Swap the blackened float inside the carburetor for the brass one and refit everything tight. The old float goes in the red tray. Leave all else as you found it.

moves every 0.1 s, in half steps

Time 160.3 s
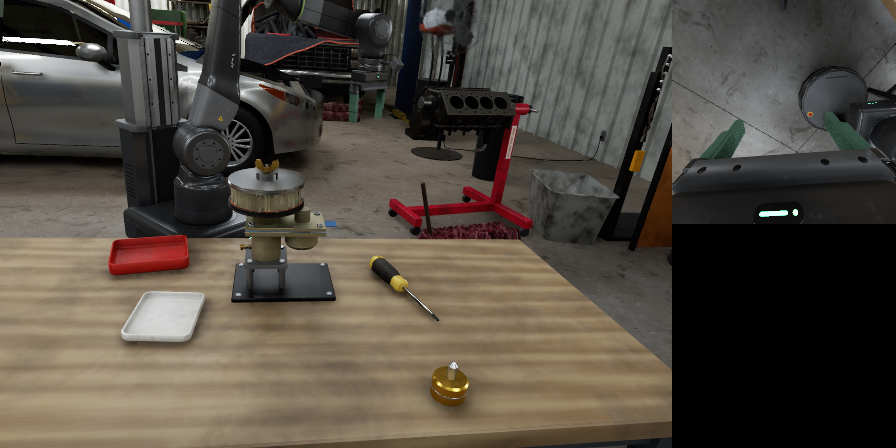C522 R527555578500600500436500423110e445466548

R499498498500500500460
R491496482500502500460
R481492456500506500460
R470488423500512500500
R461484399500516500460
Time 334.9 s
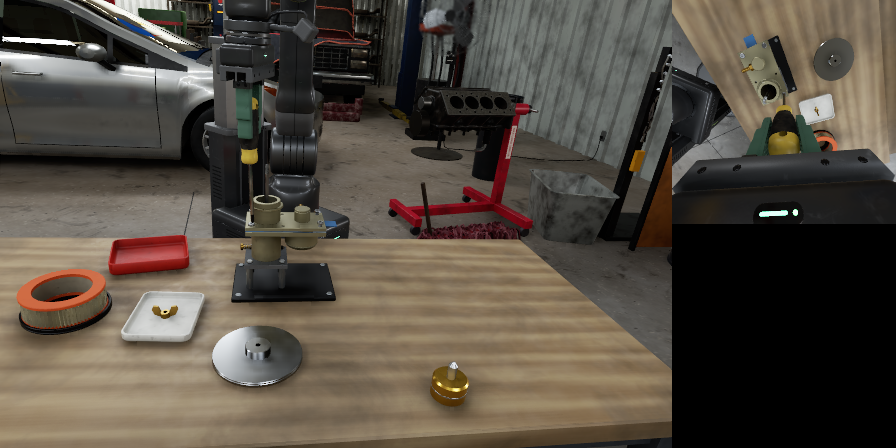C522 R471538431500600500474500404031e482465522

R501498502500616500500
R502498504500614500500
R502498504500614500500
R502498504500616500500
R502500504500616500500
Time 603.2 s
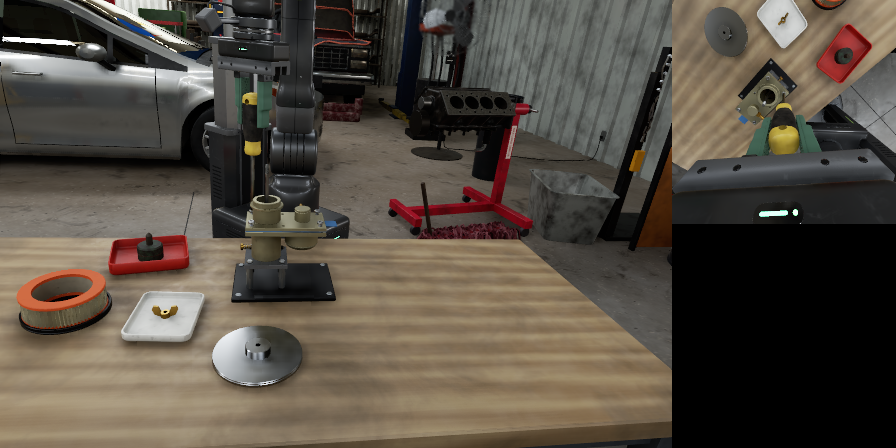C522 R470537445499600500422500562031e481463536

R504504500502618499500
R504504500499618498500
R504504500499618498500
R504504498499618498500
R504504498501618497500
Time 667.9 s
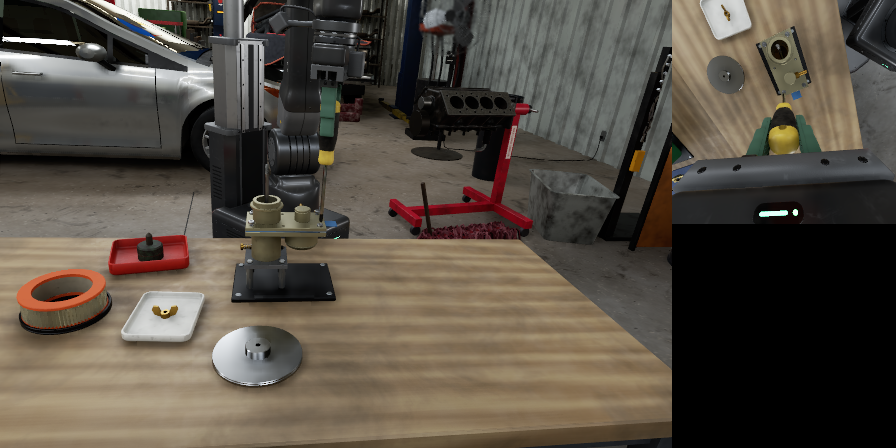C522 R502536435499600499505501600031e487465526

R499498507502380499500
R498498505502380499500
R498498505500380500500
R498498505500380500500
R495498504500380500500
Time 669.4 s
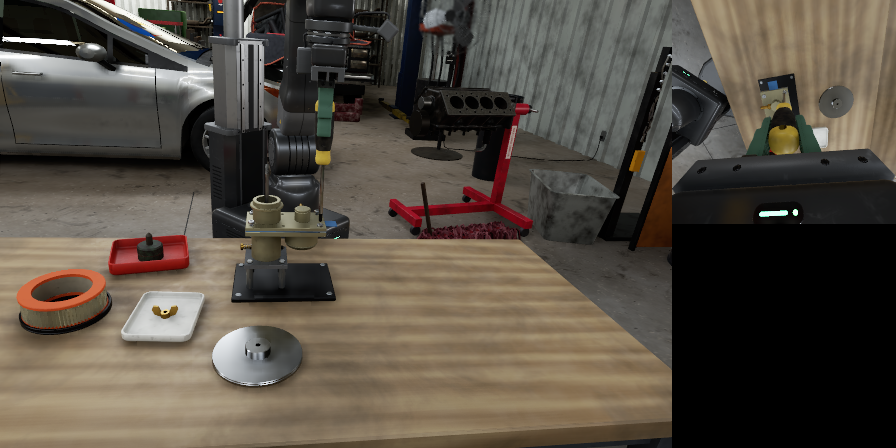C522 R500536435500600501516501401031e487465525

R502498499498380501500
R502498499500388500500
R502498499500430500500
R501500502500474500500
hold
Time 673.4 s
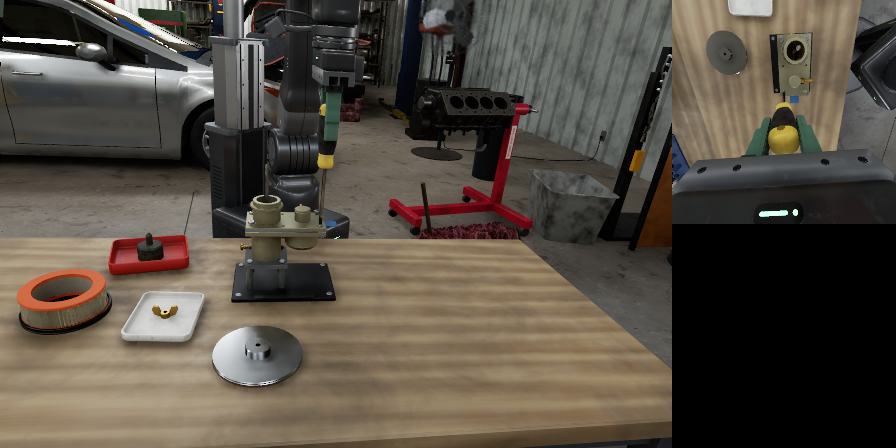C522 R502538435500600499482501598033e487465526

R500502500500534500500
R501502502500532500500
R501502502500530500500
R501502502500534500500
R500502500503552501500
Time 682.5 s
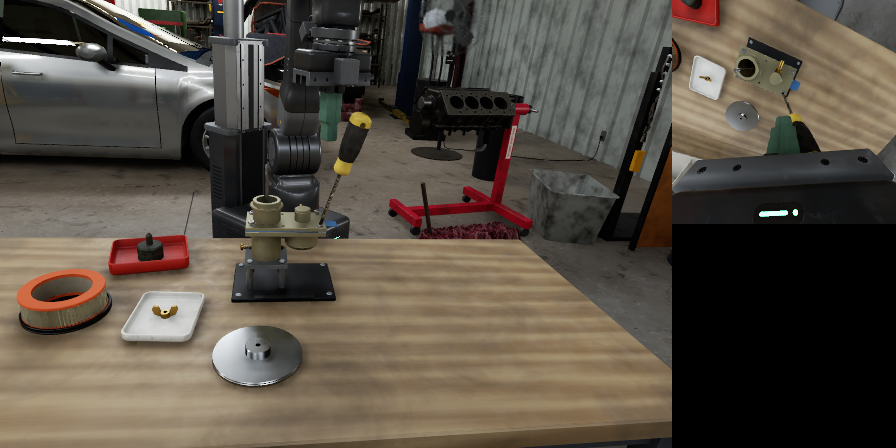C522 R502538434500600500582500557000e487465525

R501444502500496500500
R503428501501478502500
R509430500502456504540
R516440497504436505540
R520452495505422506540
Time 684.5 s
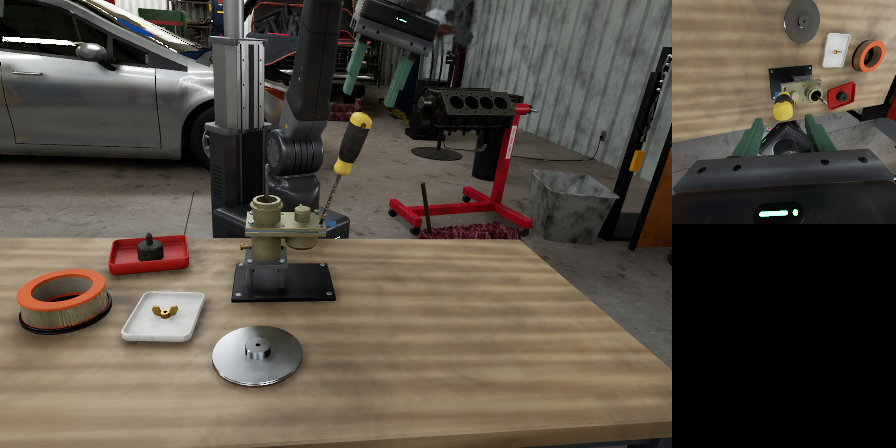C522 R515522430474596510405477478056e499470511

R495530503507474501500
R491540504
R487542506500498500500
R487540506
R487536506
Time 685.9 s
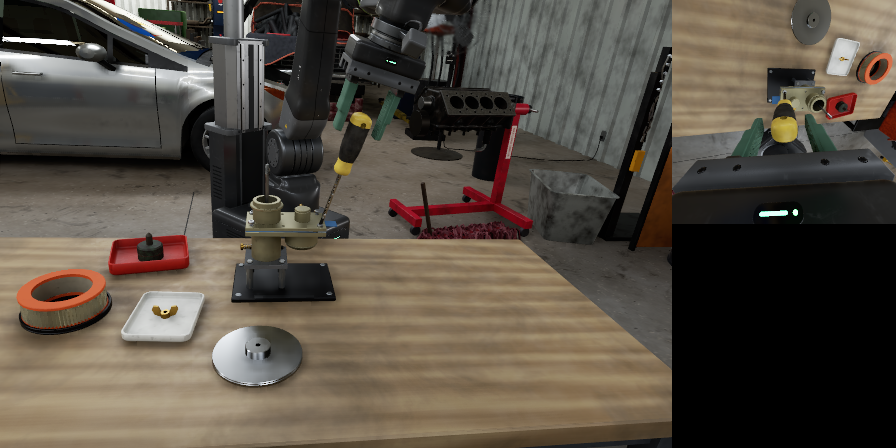C522 R512534431473596510407477471056e498469512

hold
hold
R496508502500500500488
R495518503
R495522503
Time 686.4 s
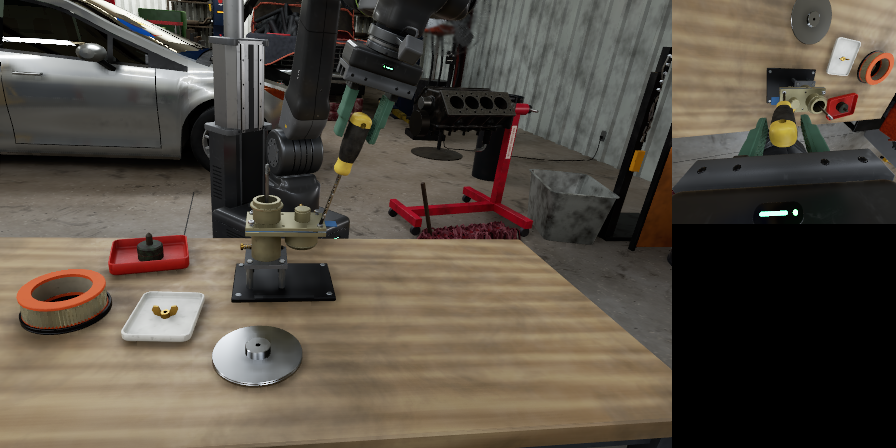C522 R511537431473596510407477471044e498469512

R495518503
R496510502
hold
hold
R499498503499500498460
R499498503499500498460
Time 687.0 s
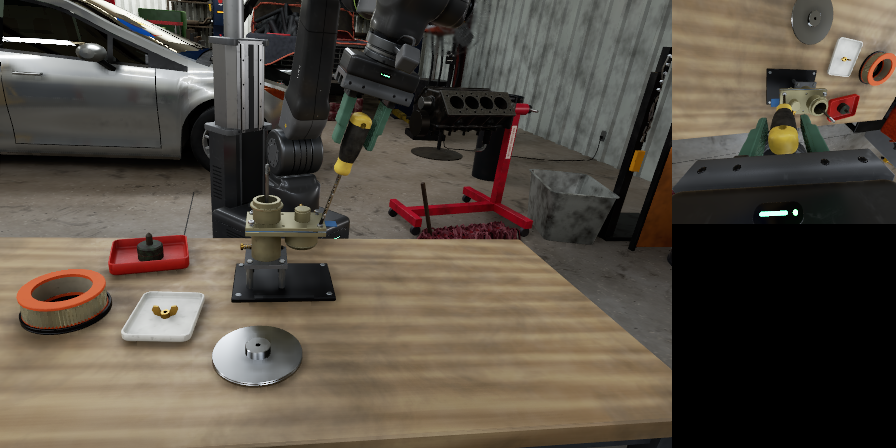C522 R511539431474596510407477471044e498469512

R499498503500500500460
hold
R499500503500500500460
hold
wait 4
R490498507497500493500
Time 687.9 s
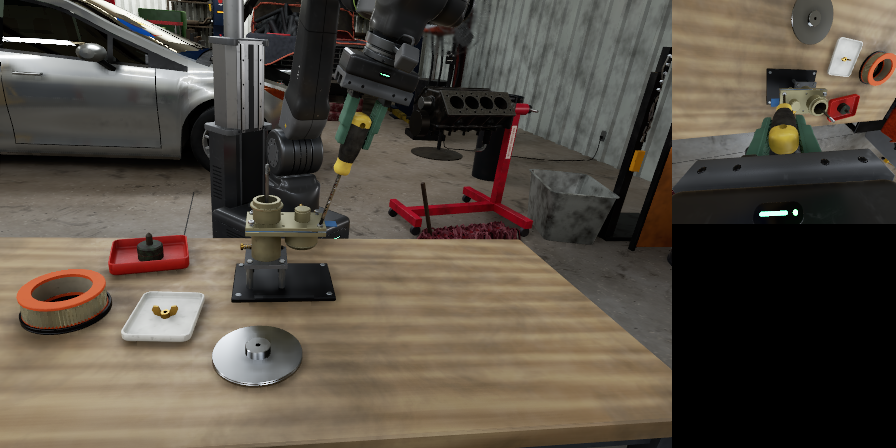C522 R511539431474596510407477471031e498469512

R480496509495498485500
R475496512493498481500
R475498512493500481500
R475500512493500481500
R475502512496498482500
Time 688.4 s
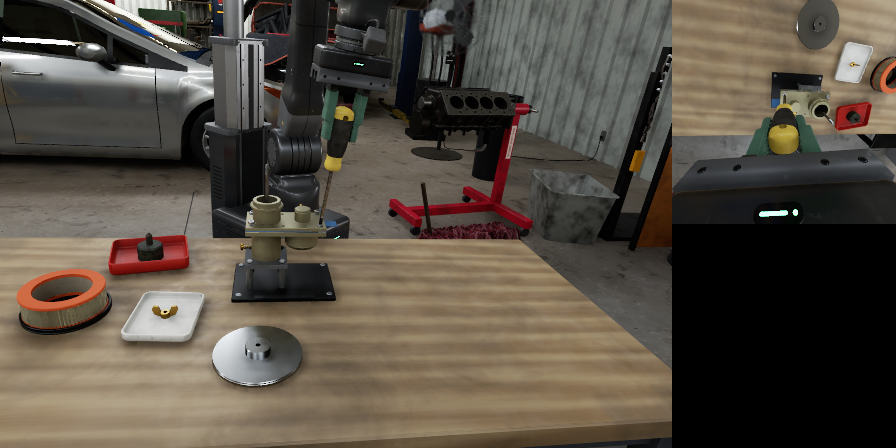C522 R505537434490599503405491471031e490466521

R476504509497498484500
R478504510496500486500
R488506508498500492500
R495506504
hold
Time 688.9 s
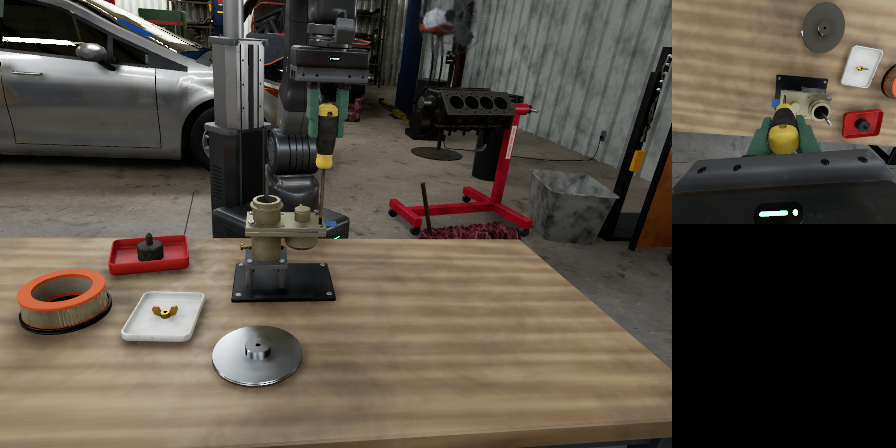C522 R501537435501600498404500471031e487465526

hold
R499506503503514501500
R499506503503530501500
R499506503503536501500
R501506502503536501500
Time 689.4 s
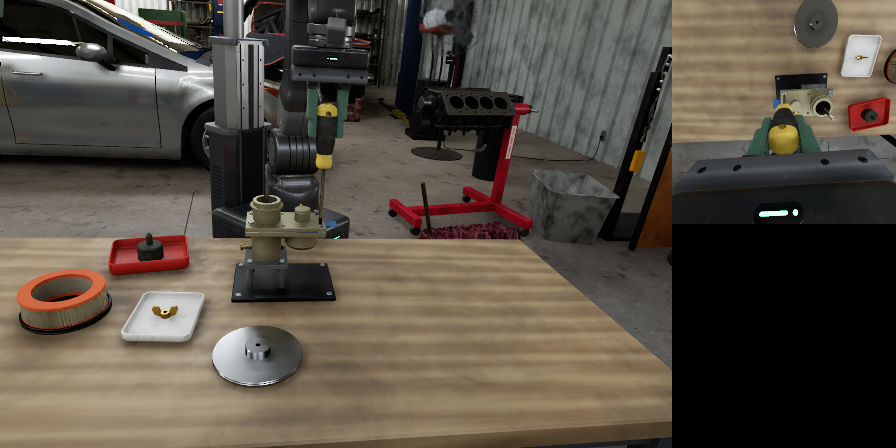C522 R501537435500600499401500485031e487465526

R501506502503542501500
R500506500502544499500
R500506500502542499500
R500506500500540500500
R501506502500528500500
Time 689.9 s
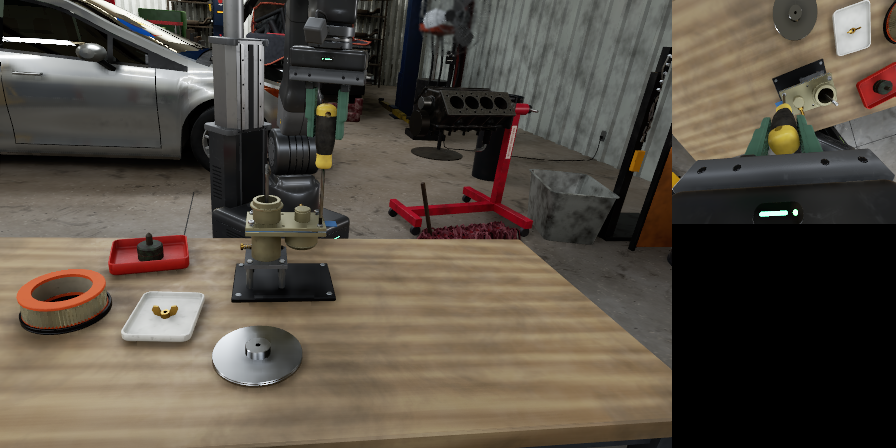C522 R500537435500600499402500518033e487465526

hold
hold
R501506502503482501500
R501506502503458501500
R501506502502444499500
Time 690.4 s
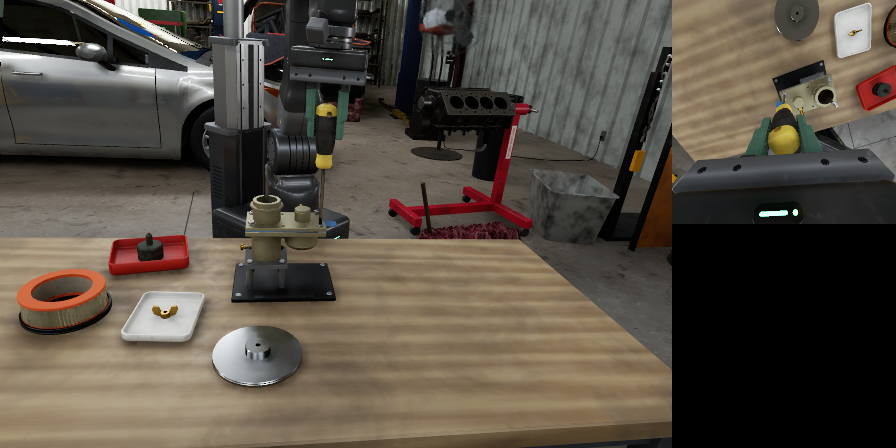C522 R501537435500600499400500507033e487465526

R501506502500442500500
R503504501501440502500
R503504501501442502500
R501496502500464500500
R501486502500478500500
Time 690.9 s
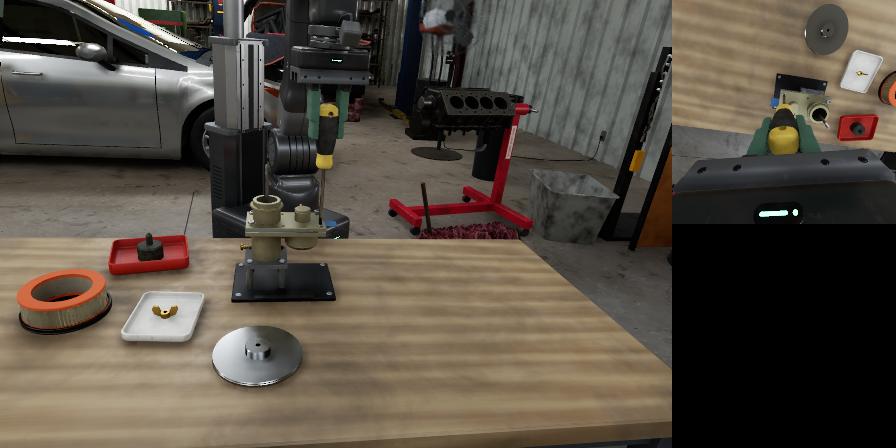C522 R501538435500600500407500463031e487465525

R501466502500450500500
R501444502500410500500
R502426508499390498500
R500450513500390500500
R499470522500392500500
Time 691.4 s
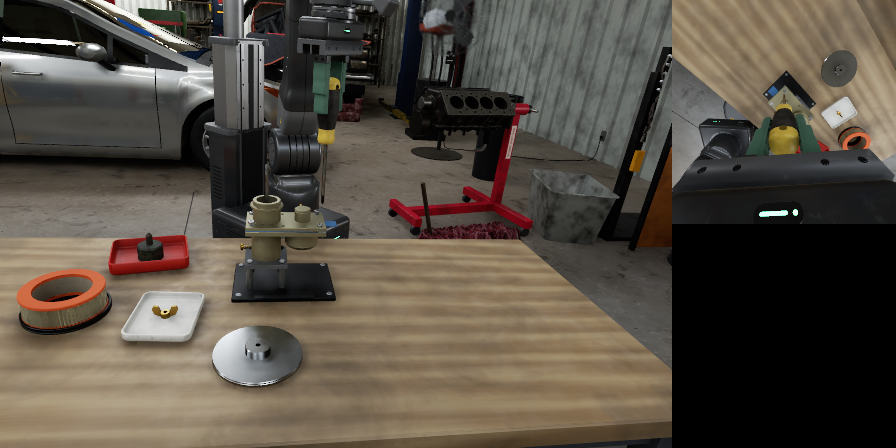C522 R501527436500600500457500410031e486465527

R497488535500392500500
R495496542500392500500
R495498545500392500500
R495502540500392500500
R495508536500392500500
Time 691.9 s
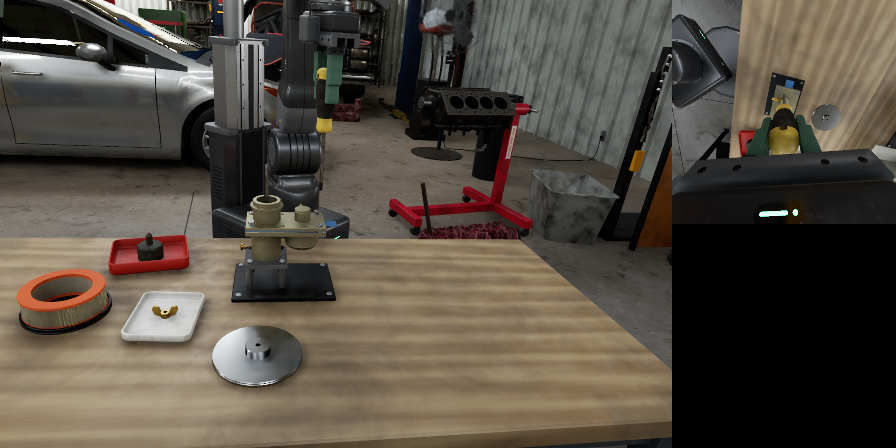C522 R500525446500600500553500415032e483463537

R496518524500392500500
R497528512500392500500
R499538503500392500500
R500538500500400500500
R499524503500436500500
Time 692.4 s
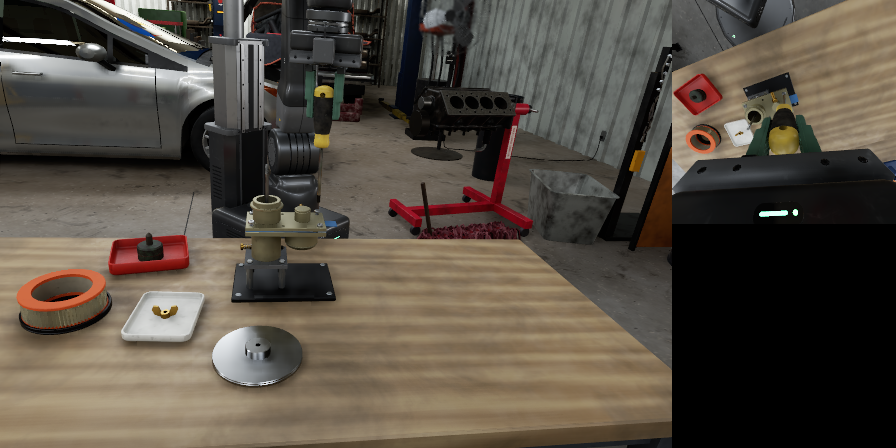C522 R499533449500600500600500497032e482463539

R499508503
hold
R500498500500500500500
hold
hold
R500502500
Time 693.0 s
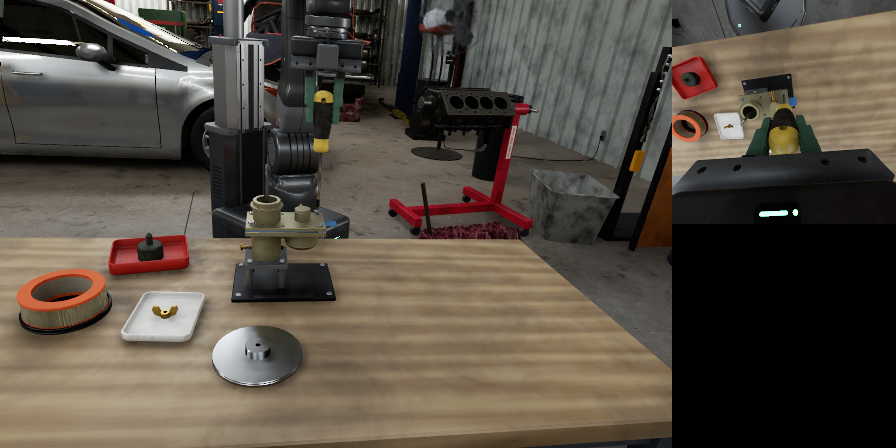C522 R499534449500600500600500508032e482463539

R499504498
R499510498
R500514500500508500500
R501510502500548500500
R501504502500592500500
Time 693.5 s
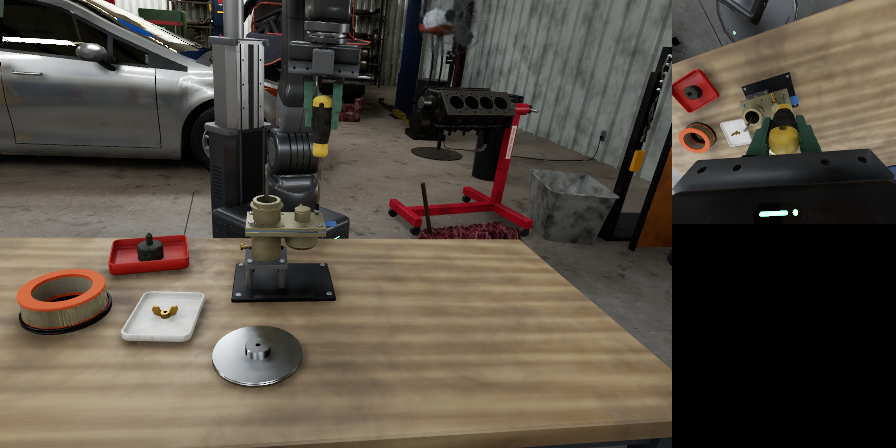C522 R499536448500600500599500484032e483463538

R501504502500614500500
R501504502500620500500
R501504502500620500500
R501504502500620500500
R501504502500620500500
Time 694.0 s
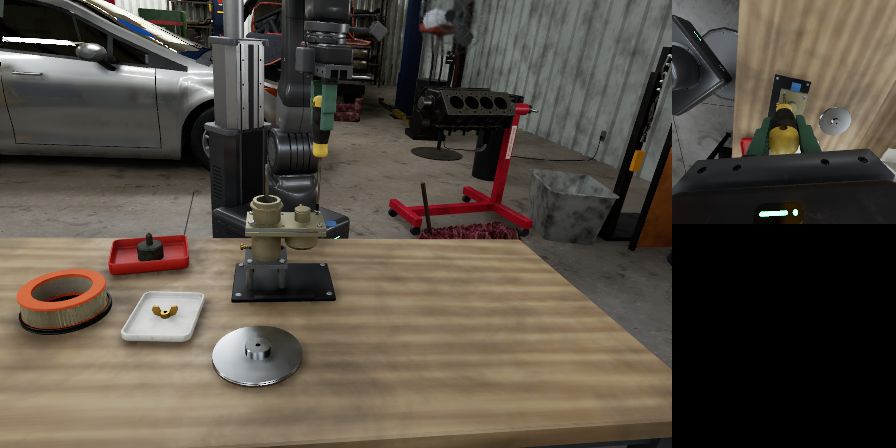C522 R499536449500600500541500409032e483463539

R501504502500620500500
R501504502500618500500
R501504502502618499500
R501504502502620499500
R501504502502620499500
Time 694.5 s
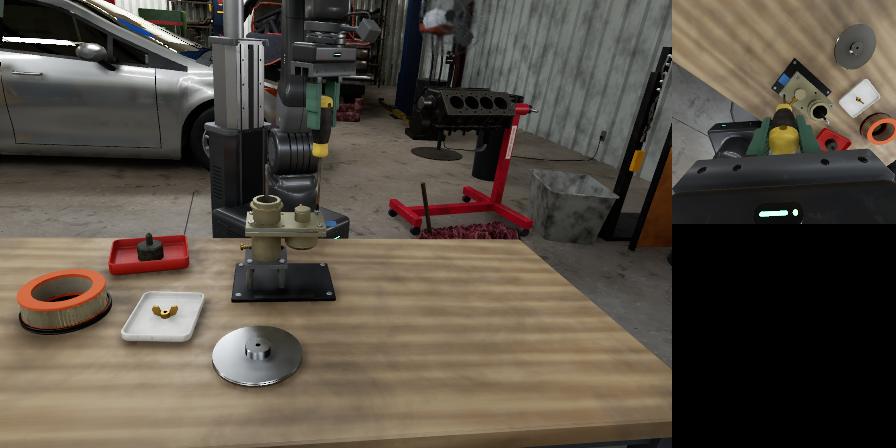C522 R499536449501600499438500422032e482463539

R502504504501620502500
R502504504501620502500
R501504502502620499500
R501504502502620499500
R501504502502620499500
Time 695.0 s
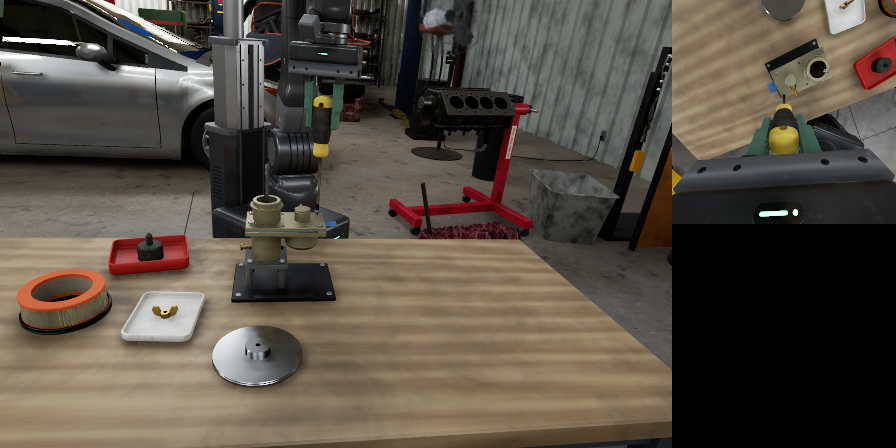C522 R499536449500600499405500531032e482463539

R501504502502618499500
R501504502502618499500
R503504501502620499500
R503504501500620500500
R501504502500620500500
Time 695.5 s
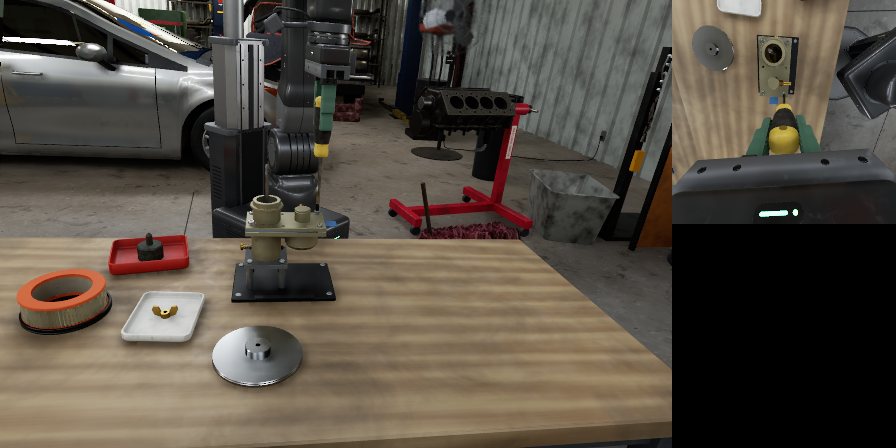C522 R499536448499600499484500599032e483463538

R500504500500620500500
R500504500501620497500
R500504500500620500500
R501502502500612500500
R501496502500570500500
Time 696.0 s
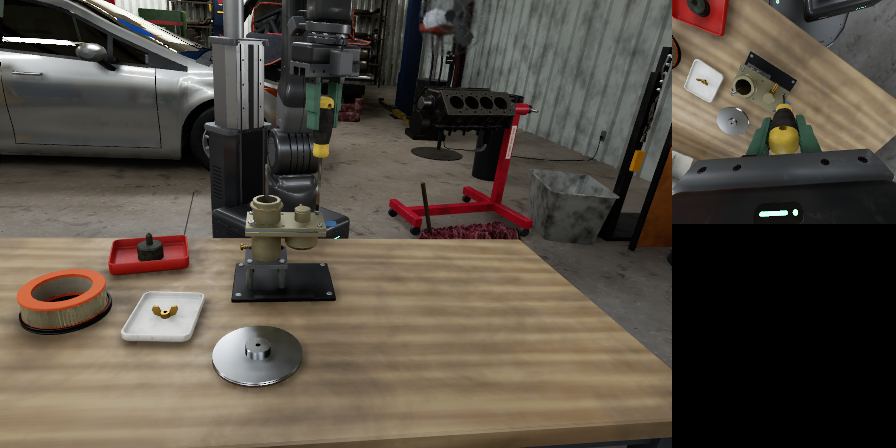C522 R499536448500600500577500564032e483463538

R501488502500518500500
R501488502500456500500
R501494502500406500500
R501498502500384500500
R501498502500382500500
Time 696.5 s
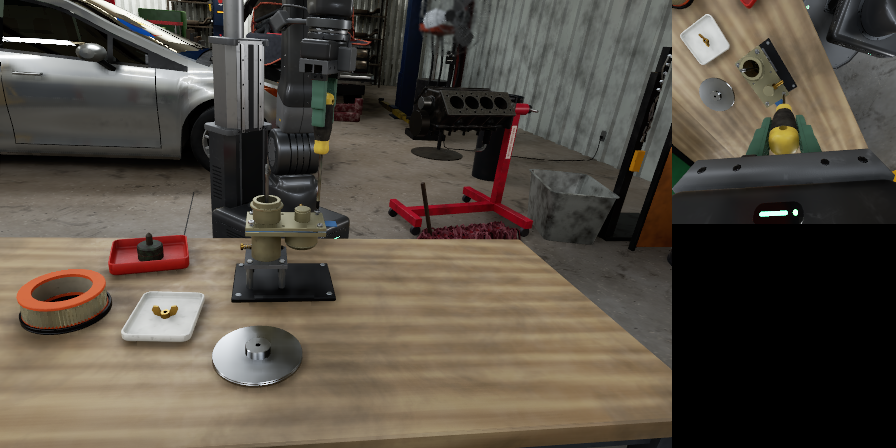C522 R499535448500600500524500597032e483463538

R501498502500380500500
R501500502502380499500
R499500503502380499500
R499500503500380500500
R499498503500380500500
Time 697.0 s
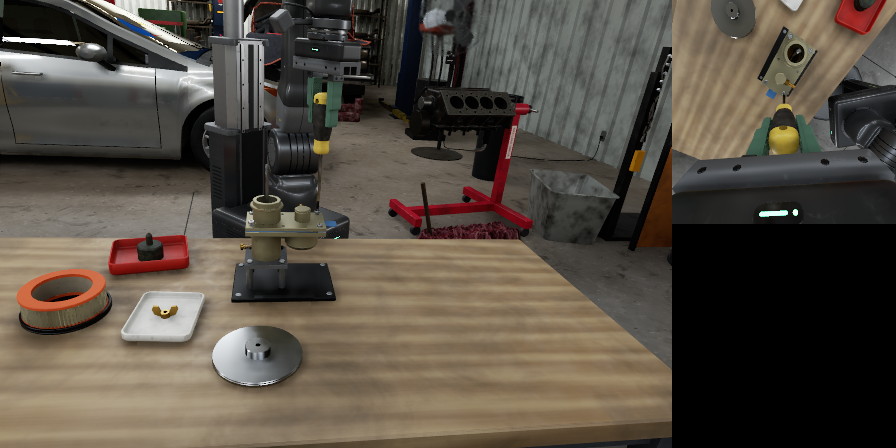C522 R499535449500600500423500564031e482463539

R501498502500380500500
R501498502500380500500
R499500503500380500500
R499500503500380500500
R499498503500380500500
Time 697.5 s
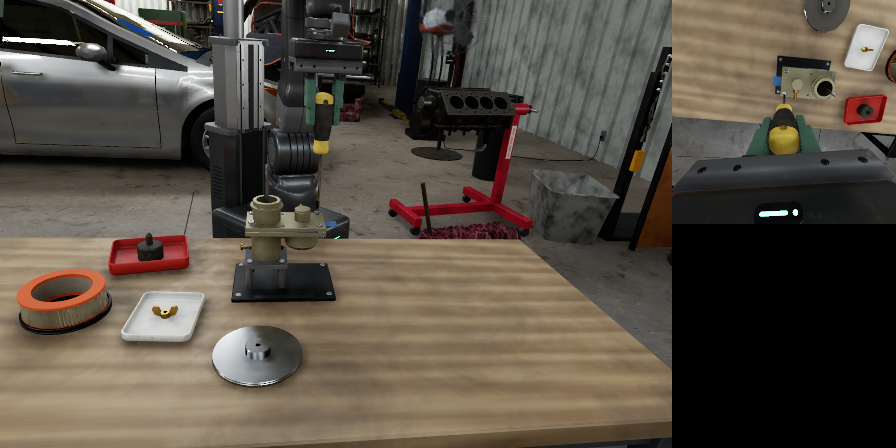C522 R499535449500600500409500459031e482463539

R498498501500380500500
R498498501500380500500
R500500500500380500500
R500500500500380500500
R500498500500380500500
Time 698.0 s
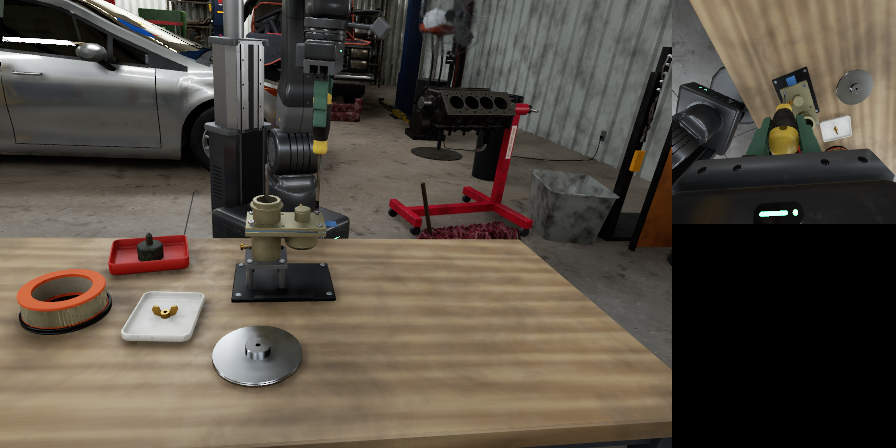C522 R498535449500600501497501400031e483463539

R500498500500380500500
R500500500500380500500
R500500500499388498500
R501498502499430498500
R501498502498474501500
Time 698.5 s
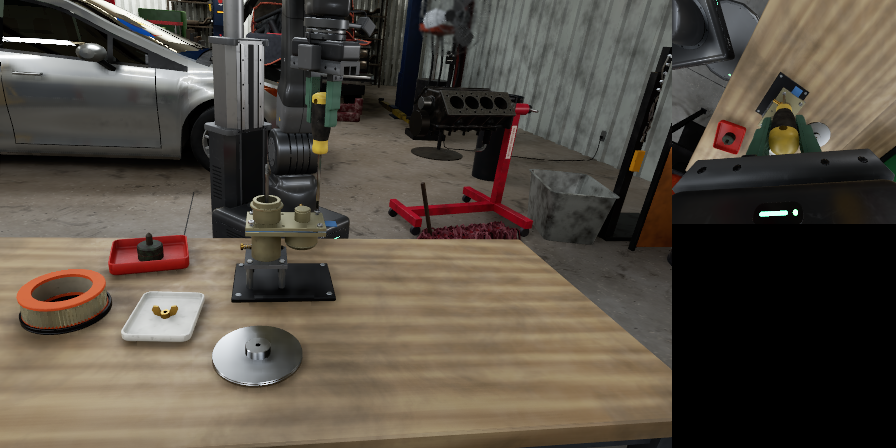C522 R498535448500600500574500433032e483463538

hold
R501500502500500500500
hold
hold
R503502501
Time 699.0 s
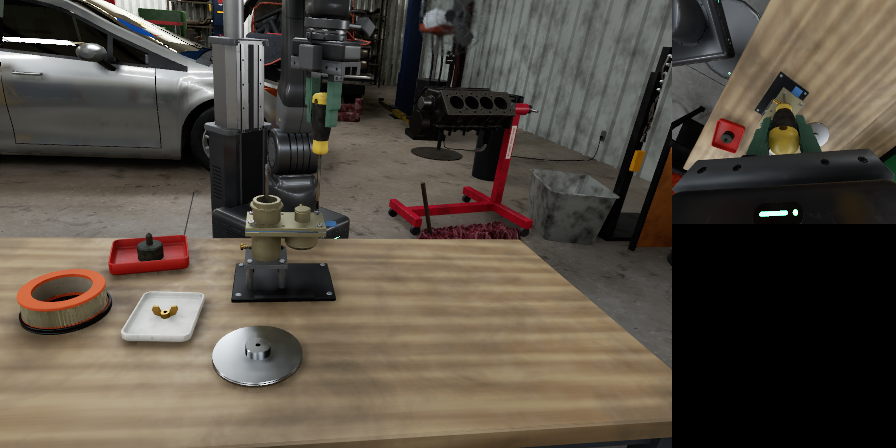C522 R499535448500600500574500433032e483463539

R503508501
R501512502500508500500
R499508503500548500500
R501504502500594500500
R501504502502616499500
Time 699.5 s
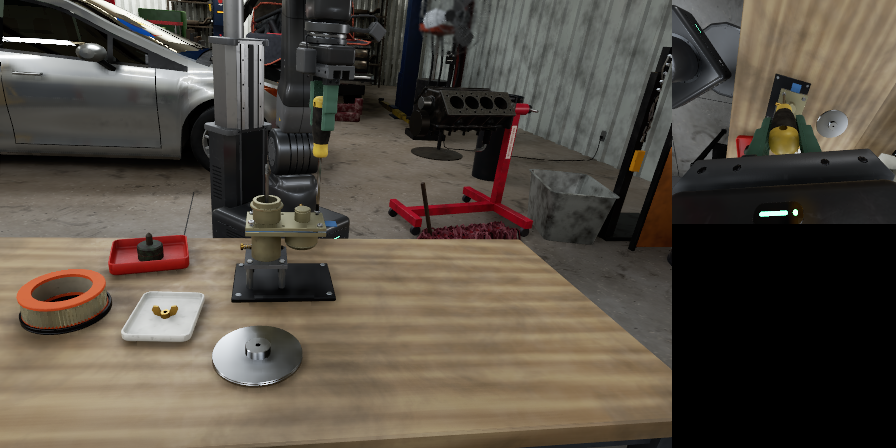C522 R499536448500600500537500407032e483463539

R501504502502620499500
R501504502500622500500
R501504502500622500500
R501504502502622499500
R501504502502622499500
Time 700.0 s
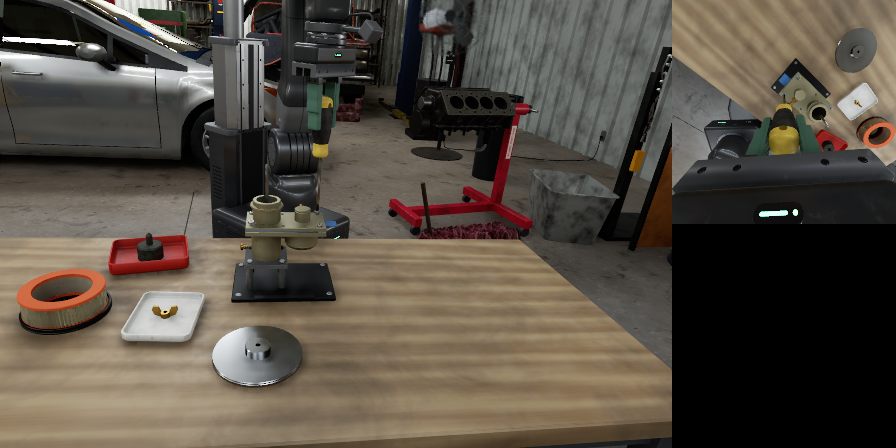C522 R499537448500600500433500426032e483463539

R501504502500622500500
R501504502500620500500
R501504502502620499500
R503504501502622499500
R503504501500622500500
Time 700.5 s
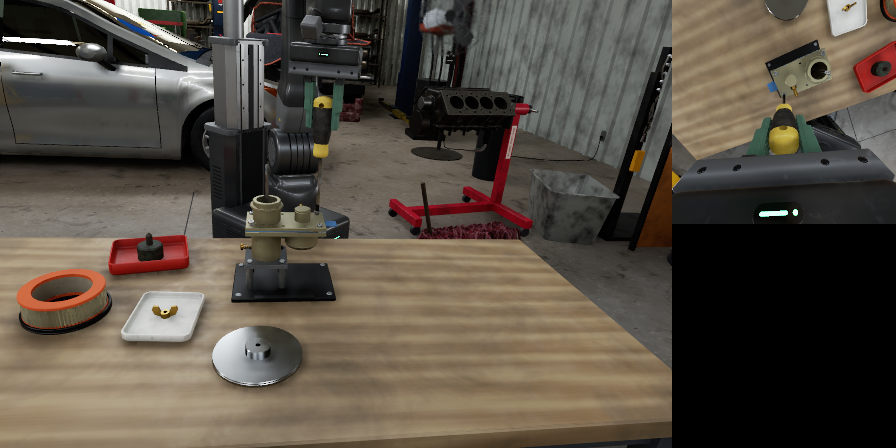C522 R499537448500600499404500528032e483463539

R501504502500622500500
R501504502499622498500
R501504502502622499500
R502504499502622499500
R500504500502620499500
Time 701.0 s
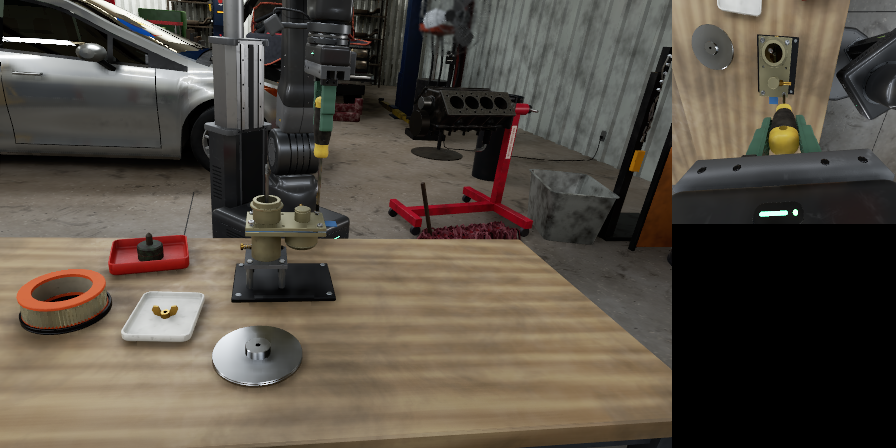C522 R499537448499600500483500599032e483463538

R501504502500620500500
R501504502500622500500
R501504502500622500500
R500502500500614500500
R501496502500572500500
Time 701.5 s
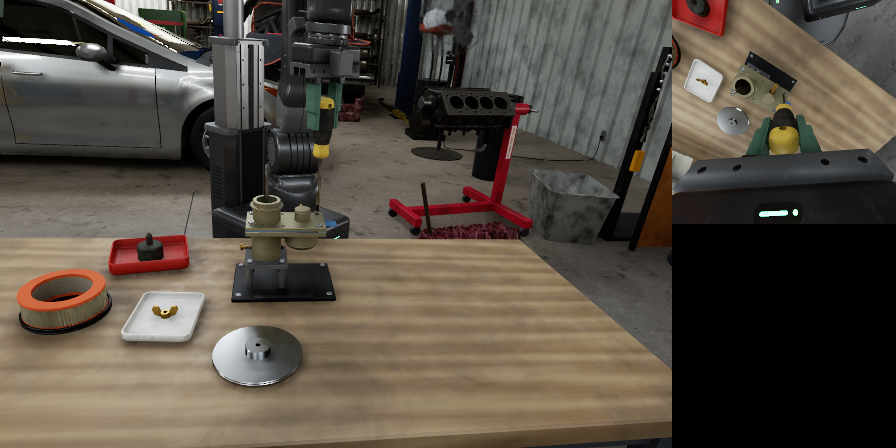C522 R499537448500600500577500564032e483463538

R501488502500520500500
R501488502500456500500
R501494502500406500500
R501498502500384500500
R501498502500380500500
